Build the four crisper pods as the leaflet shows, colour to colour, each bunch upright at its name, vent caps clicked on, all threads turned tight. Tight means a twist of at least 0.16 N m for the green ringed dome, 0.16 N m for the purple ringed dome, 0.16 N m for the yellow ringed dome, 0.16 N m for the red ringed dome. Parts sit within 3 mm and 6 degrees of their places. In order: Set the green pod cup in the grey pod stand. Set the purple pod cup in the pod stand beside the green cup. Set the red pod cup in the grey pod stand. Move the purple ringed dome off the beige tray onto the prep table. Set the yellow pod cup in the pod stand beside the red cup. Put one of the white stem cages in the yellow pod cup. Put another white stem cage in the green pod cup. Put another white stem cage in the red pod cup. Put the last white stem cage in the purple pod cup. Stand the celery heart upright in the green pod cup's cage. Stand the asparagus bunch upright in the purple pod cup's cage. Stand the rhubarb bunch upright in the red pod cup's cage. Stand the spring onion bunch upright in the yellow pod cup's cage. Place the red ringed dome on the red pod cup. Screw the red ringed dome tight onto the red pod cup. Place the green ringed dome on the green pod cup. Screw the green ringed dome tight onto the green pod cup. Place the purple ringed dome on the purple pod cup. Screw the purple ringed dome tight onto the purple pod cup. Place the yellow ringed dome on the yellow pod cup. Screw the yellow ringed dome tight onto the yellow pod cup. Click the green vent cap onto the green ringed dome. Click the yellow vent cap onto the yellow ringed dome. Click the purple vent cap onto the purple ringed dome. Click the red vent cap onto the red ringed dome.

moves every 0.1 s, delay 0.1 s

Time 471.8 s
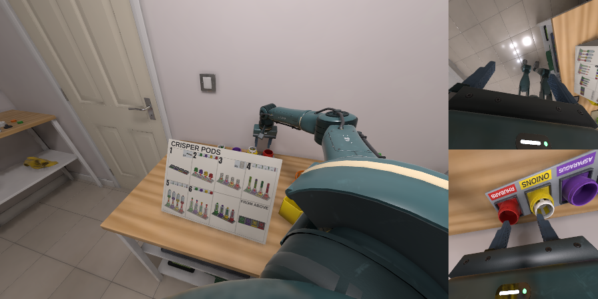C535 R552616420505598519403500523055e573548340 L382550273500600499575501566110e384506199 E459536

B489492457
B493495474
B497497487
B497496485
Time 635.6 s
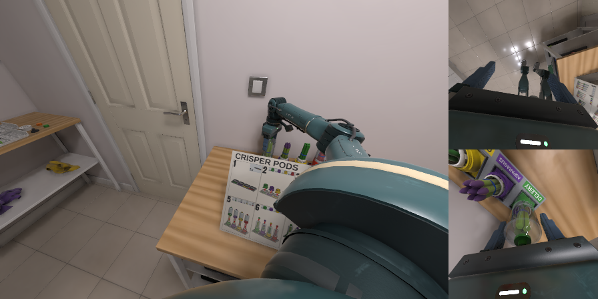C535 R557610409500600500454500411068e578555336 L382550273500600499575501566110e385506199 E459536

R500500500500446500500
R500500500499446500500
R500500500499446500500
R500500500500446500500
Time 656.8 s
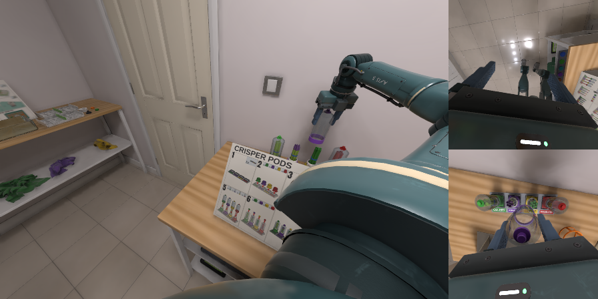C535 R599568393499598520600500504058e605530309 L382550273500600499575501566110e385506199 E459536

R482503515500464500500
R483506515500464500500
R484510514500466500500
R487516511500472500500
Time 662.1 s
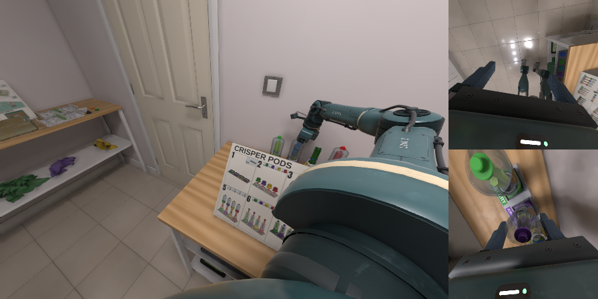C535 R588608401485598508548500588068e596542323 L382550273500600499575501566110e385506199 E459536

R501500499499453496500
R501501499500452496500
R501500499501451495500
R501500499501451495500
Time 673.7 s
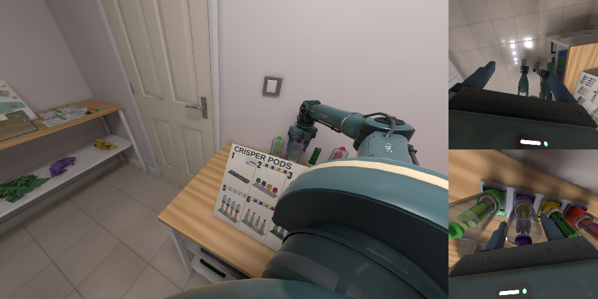C535 R589610401500600500600500508068e593546326 L382550273500600499575501566110e385506199 E459536

R500500500500480500500
R500500500500462500500
R500500500500453500500
R500500500500451500500
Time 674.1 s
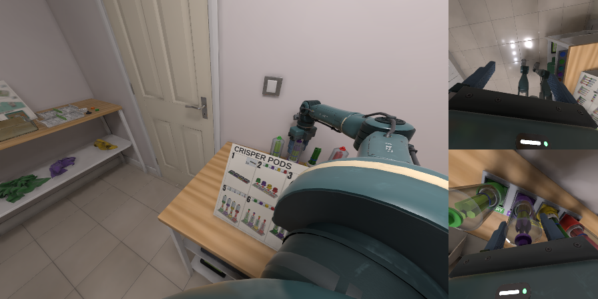C535 R589610401500600500590500544068e593546326 L382550273500600499575501566110e385506199 E459536

R500500500500451500500
R500500500499451501500
R500500500499451501500
R499500500500451500500
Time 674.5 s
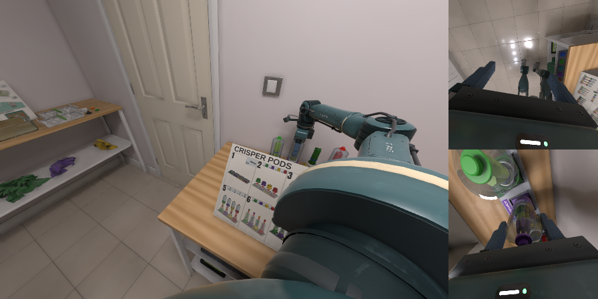C535 R589610401499600500537501593068e593547326 L382550273500600499575501566110e385506199 E459536

R500500500500451500500
R500500500500452500496
R500500500500452500500
R500500500500455500500
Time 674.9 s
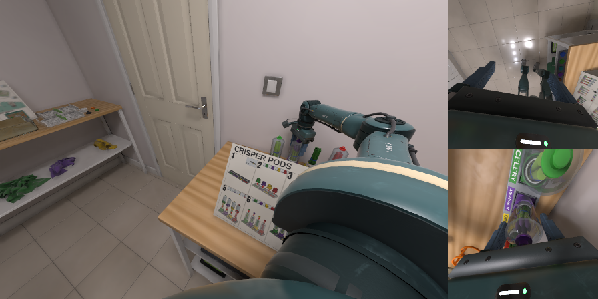C535 R589610401500600500467500594064e593546326 L382550273500600499575501566110e385506199 E459536

R500500500499471500500
R500500500
R500500500500498500500
R500500500500500500491
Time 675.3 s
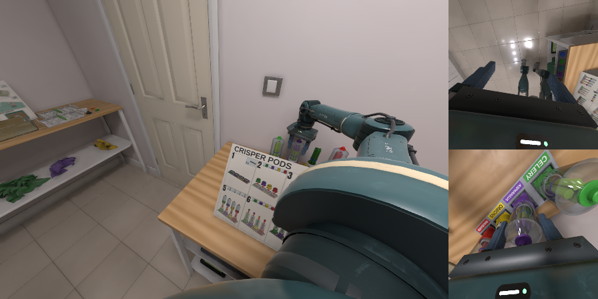C535 R589610401500600500436500577064e593547326 L382550273500600499575501566110e385506199 E459536

hold
hold
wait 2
R500500500500500500495
R500500500500504500500
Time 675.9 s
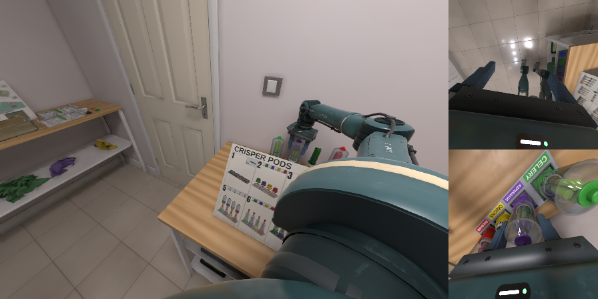C535 R589610401500600500436500577059e593547326 L382550273500600499575501566110e385506199 E459536

R500501500500522500500
R500501500501541500500
R500501500501550500500
R501501500500551500500
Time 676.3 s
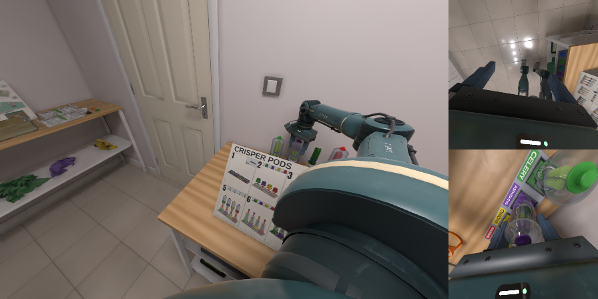C535 R589610401500600500472500596059e593546326 L382550273500600499575501566110e385506199 E459536

R501501500500551500500
R500501500500552499500
R500501500500552499500
R501501500500552499500
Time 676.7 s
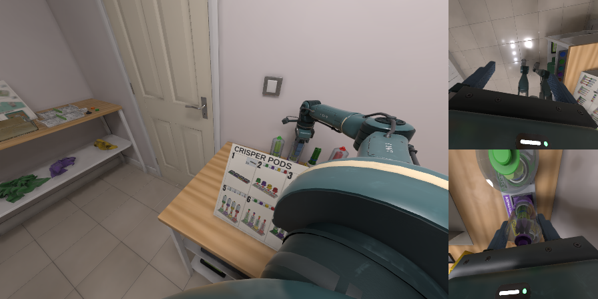C535 R589610401499600500547500588059e593547326 L382550273500600499575501566110e385506199 E459536

R501501500500552499500
R501501500500548499500
R500501500500530499500
R500501500500512499500
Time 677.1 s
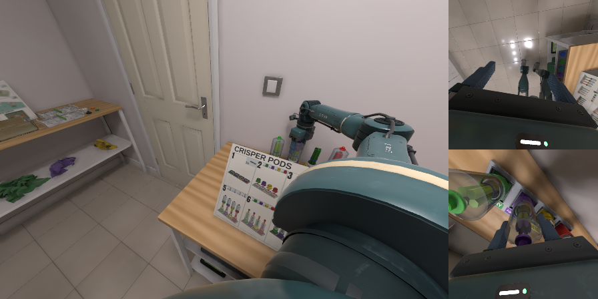C535 R589610401499600500594501535059e593547327 L382550273500600499575501566110e385506199 E459536

hold
hold
R501500499500500500512
hold
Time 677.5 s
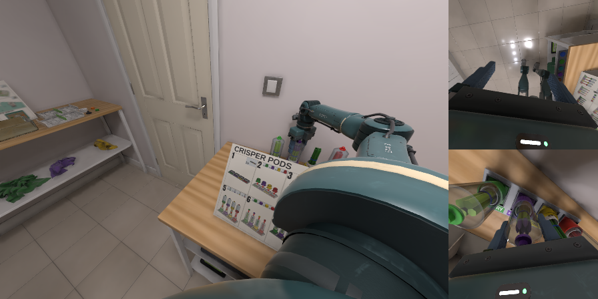C535 R589610401499600500595501533059e593547326 L382550273500600499575501566110e385506199 E459536

R500500500
hold
R500499501
R500491500
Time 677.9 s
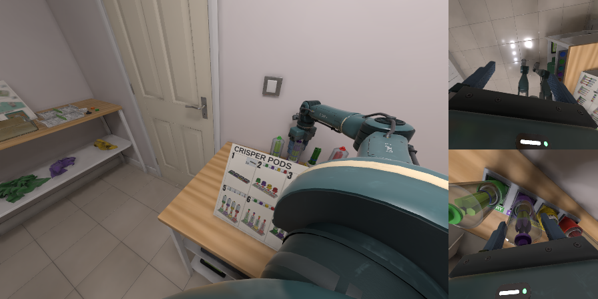C535 R589610401500600500595501533071e593547326 L382550273500600499575501566110e385506199 E459536

R500480500
R499463497
R497451493
R494447483
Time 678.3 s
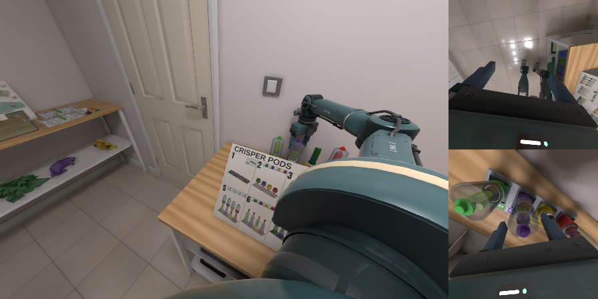C535 R589599400500600500594500533071e595542324 L382550273500600499575501566110e385506199 E459536

R490450473e518470478
R486457463e520467471
R484465457e519466466
R483473454e517470464
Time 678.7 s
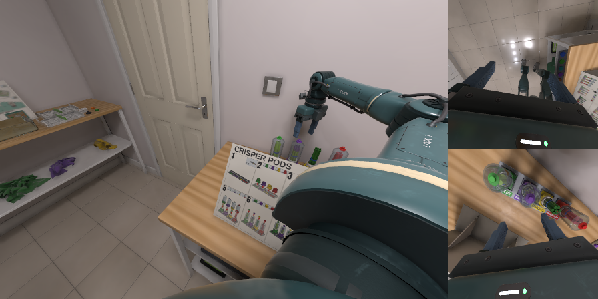C535 R584579387500600500594500533071e603528313 L382550273500600499575501566110e385506199 E459536

R483481455e514477466
R488495467e509487476
R493506482
R496507493
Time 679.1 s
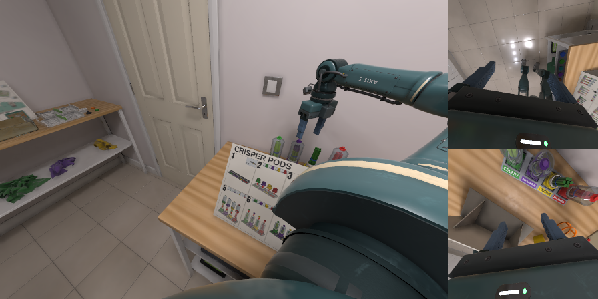C535 R578573372500600500594500533071e607521302 L382550273500600499575501566110e385506199 E459536

hold
hold
hold
B499500500
B494498499
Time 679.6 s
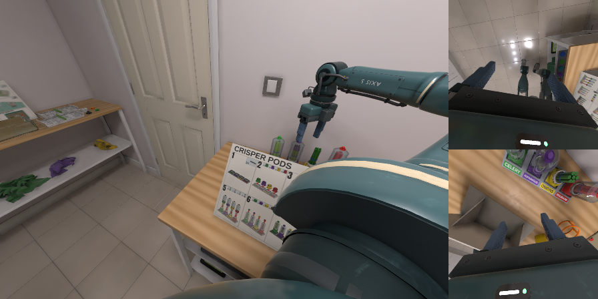C535 R578574370500600500594500533071e607521301 L382550273500600499575501566110e385506199 E459536

B487495498
B481493497
B474491497
B468489496
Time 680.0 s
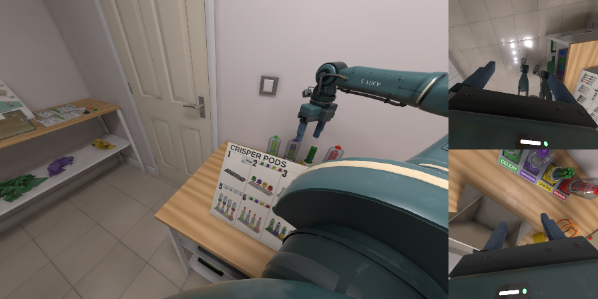C535 R578574370500600500594500533071e609521300 L382550273500600499575501566110e386506198 E459536

B462487495
B457485494
B452483494
B448481493
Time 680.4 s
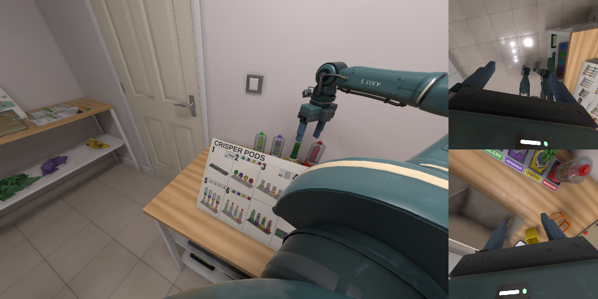C535 R578574370500600500594500533071e610521300 L382550273500600499575501566110e387506198 E459536

B444480492
B440479492
B436478492
B434477491
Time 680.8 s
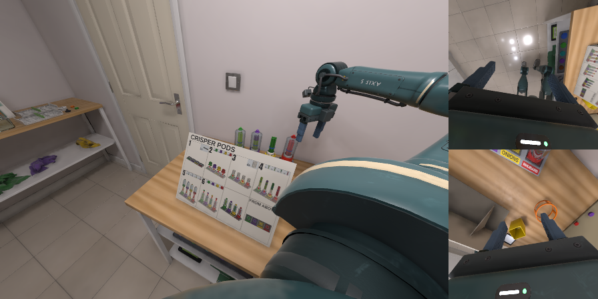C535 R578574370500600500594500533071e607521301 L382550273500600499575501566110e385506199 E459536

B433476491
B432476491
B431476491
B431476491
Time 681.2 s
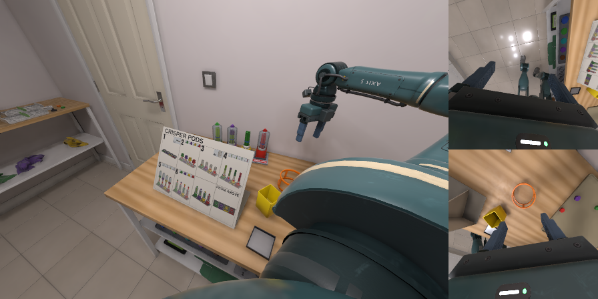C535 R578574370500600500594500533071e607521301 L382550273500600499575501566110e385506199 E459536

B433477491
B434477491
B436478491
B439478492
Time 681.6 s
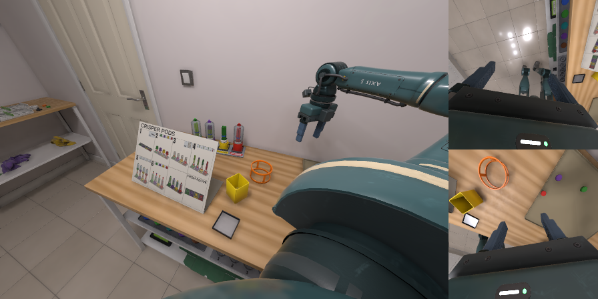C535 R578574370500600500594500533071e611521299 L382550273500600499575501566110e388506198 E459536

B442479492
B446481493
B450483493
B455484494
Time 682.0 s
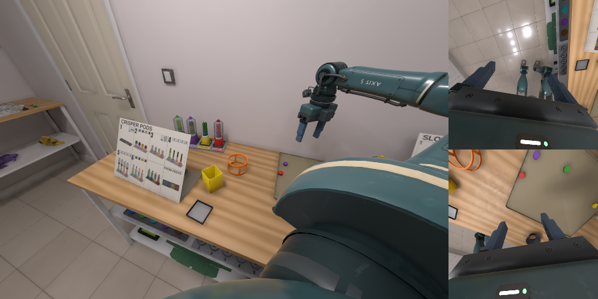C535 R577574370499600500594501533071e610521300 L382550273500600499575501566110e387506198 E459536

B460486495
R500501501 B466488496
B472490496
B479492497
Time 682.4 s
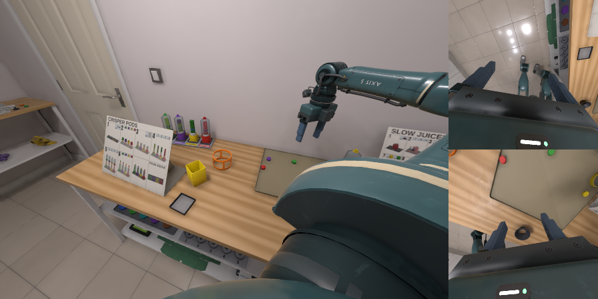C535 R578574371499600500594501533071e607521302 L382550273500600499575501566110e384506199 E459536

B485495498
B491497499
hold
B496495499
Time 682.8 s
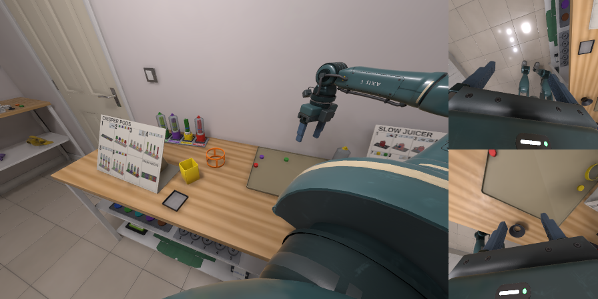C535 R578574371500600500594500533071e607521302 L382550273500600499575501566110e384506199 E459536

B491490498
B485483497
B480477497
B475473496
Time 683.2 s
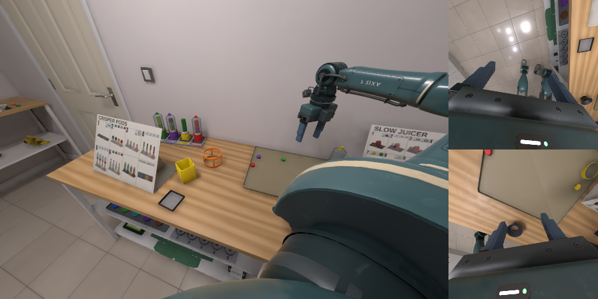C535 R578574371500600500594500533071e609521302 L382550273500600499575500566110e387506199 E459536

B472470495
B470467494
B469465495
B469464495
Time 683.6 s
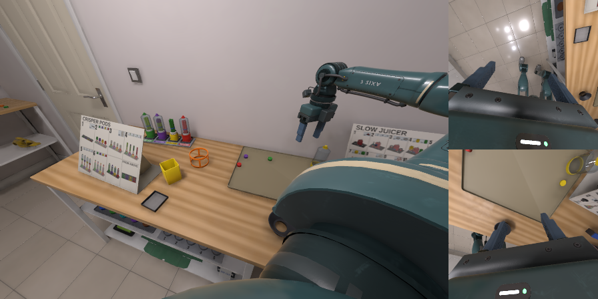C535 R578574370500600500594500533071e607521302 L382550273500600499575501566110e385506199 E459536

B469465495
B471468494
B473471495
B477474496
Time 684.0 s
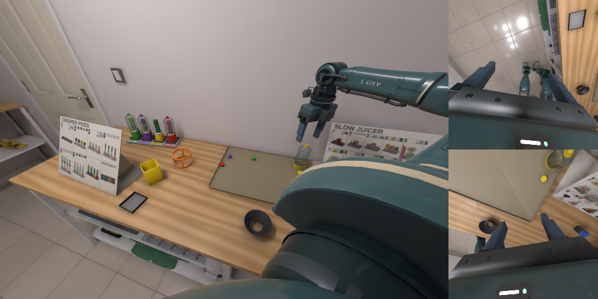C535 R578574371500600500594501533071e609521301 L382550273500600499575501566110e386506199 E459536

B482479497
B487485497
B492491498
hold
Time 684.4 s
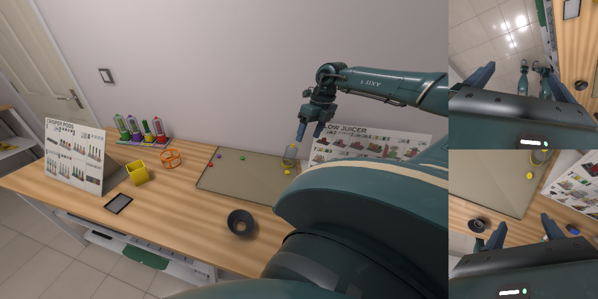C535 R578574370499600500594501533071e607521301 L382550273500600499575501566110e385506199 E459536

hold
R499499501 B500500500
R500494503500497500500
R502489506499492499500
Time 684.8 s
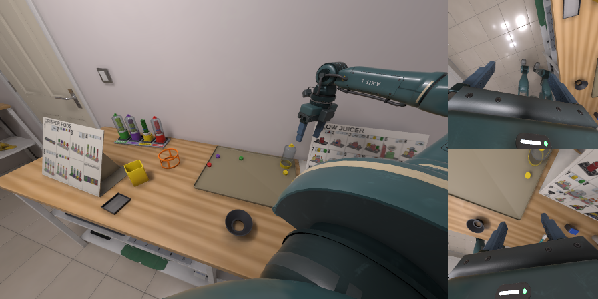C535 R578573371500600500594500535071e607521302 L382550273500600499575501566110e385506199 E459536

R502491513498481498500
R501497521497472498500
R501505526496466498500
R503510527497464497505
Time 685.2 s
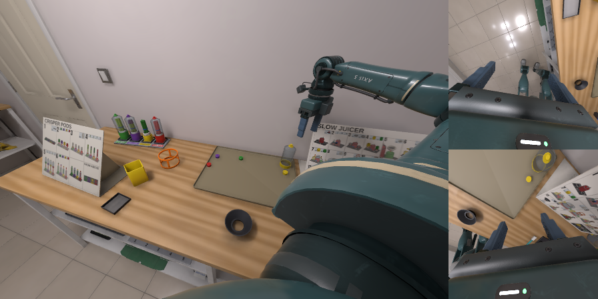C535 R578571378502600497579500561071e603527312 L382550273500600499575501566110e385506199 E459536

R503513528498463497500
R502515528498463496500
R502517529498463496500
R503518529499463495500
